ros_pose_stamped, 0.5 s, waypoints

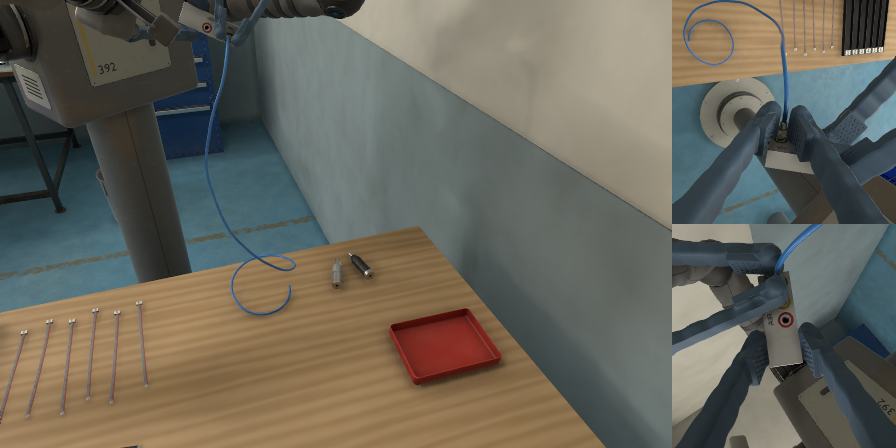R 415 -65 1261, -29 88 -38, -17 -44 -88, 27. L 465 -40 1242, -15 -43 -89, -66 -63 41, 7. Camera 989 -478 1397, -49 65 -59, 79 61 1
right_pose: {position: {x: 0.4148, y: -0.0650, z: 1.2614}, orientation: {x: -0.831, y: -0.007, z: 0.169, w: 0.529}}
right_gripper: {position: 0.0269}
left_pose: {position: {x: 0.4647, y: -0.0397, z: 1.2418}, orientation: {x: 0.902, y: -0.364, z: 0.012, w: 0.232}}
left_gripper: {position: 0.0072}

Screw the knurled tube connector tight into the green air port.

right_pose: {position: {x: 0.4139, y: -0.0720, z: 1.2364}, orientation: {x: -0.737, y: -0.161, z: 0.052, w: 0.655}}
right_gripper: {position: 0.0002}
left_pose: {position: {x: 0.4662, y: -0.0385, z: 1.2398}, orientation: {x: 0.803, y: -0.353, z: -0.093, w: 0.471}}
left_gripper: {position: 0.0047}
